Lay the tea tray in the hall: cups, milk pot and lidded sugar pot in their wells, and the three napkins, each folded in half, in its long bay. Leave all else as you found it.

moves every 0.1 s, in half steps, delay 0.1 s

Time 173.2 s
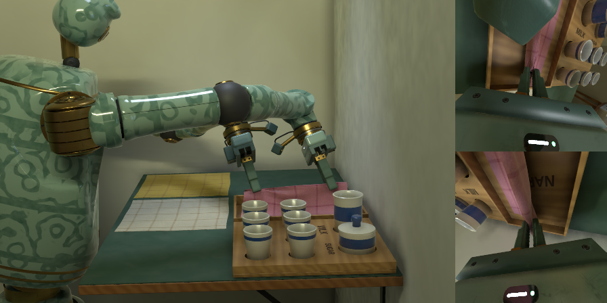C512 R557609609531584455501547588009e496550578 L512608610525585454499452412007e457580692

R500516513497500499500 L500514513496500500500
R500516513 L500516513
R498516514497500499500 L500516513
R499516512497500499500 L499516512497500499500
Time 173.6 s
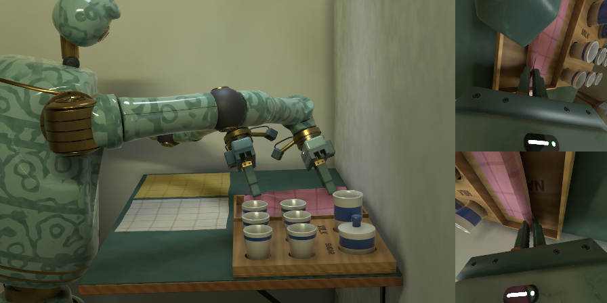C512 R557613613532583454501549587009e494554584 L512612613525584452499451413007e455583694

R498514510 L498514510
R499512507 L499512507
R500508504 L499508503
R499506503 L499506503
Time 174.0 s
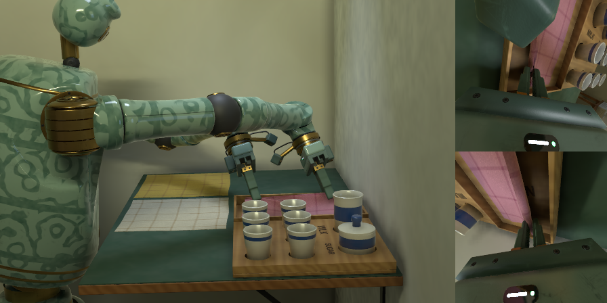C512 R557615615532582453501550587009e492557587 L512615615525583451499450414007e453585696

R499502503
hold
hold
hold
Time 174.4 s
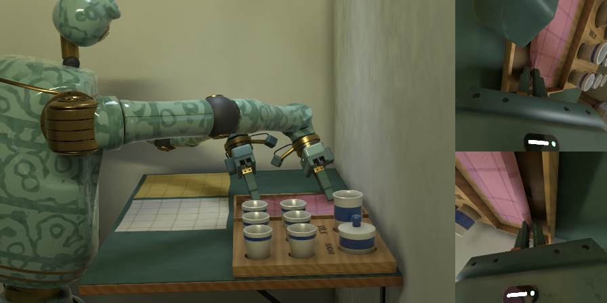C512 R557616615532582453501550587009e491558588 L512616616525583451499450414007e453586696

hold
R498496501498500501519 L498496501500500500521
R498494501 L498494501
R497494504 L499492503
R498494505 L500494504503500501500
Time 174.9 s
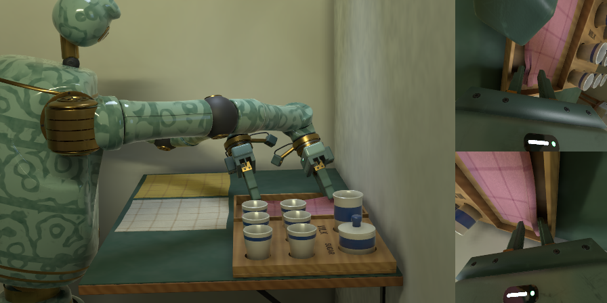C512 R557616615532582452501550586027e491558589 L512615616525583451499450414028e453585696

R498490510504500500500 L499490507504500500500
R497484513508500498500 L499486512508500498500
R499480512511500499500 L498482514511500499500
R500478513513500500500 L498478514513500500500
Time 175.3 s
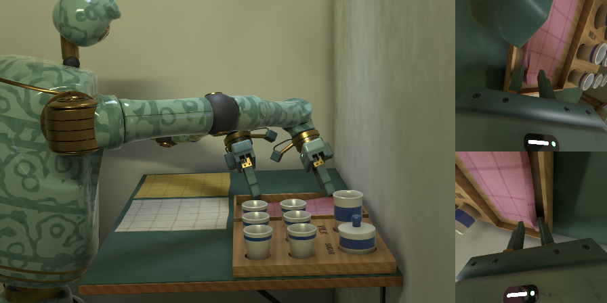C512 R557613618532584456501546589028e491556588 L512612618526586456499454411028e454582697

R500474518515500499500 L500476518516500501500
R499474521518500500500 L499474521518500500500
R498472519520500499500 L498472519520500499500
R499468516520500499500 L497470517520500499500
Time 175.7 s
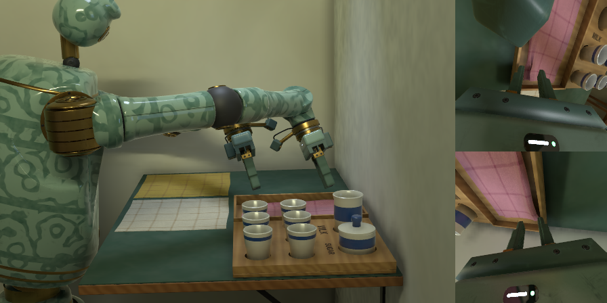C512 R557608621532588466501536593028e493552585 L512608622525590465499464407028e456576697

R495466509518500500500 L495468509518500500500
R491466504515500499500 L490468503515500499500
R479470499513500500500 L479468499513500500500
R468472498513500500534 L469472500513500500534
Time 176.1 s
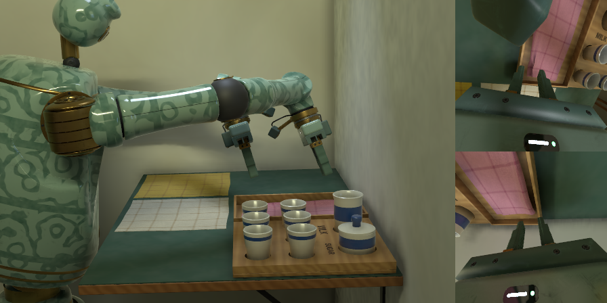C512 R556602623533592477501524597028e496547577 L511601624526594477498476403028e459567696

R462480499516500501500 L460480500515500499500
R457486499516500501500e515500444 L455488500516500501500
R454492498513500500500e511508446 L454494498514500502500
R454496496513500500500 L454496498513500500500
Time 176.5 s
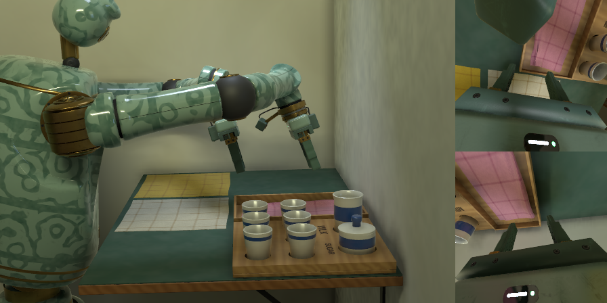C512 R547598623533594488501513599062e500545565 L502597624526596487498487401062e460558696

R454498496514500502500 L454498498515500499500
R454498496514500502500 L452498497513500500500e505472487
R454500496512500501500 L454498496512500501500e503478492
R453500499 L454500498507500501500
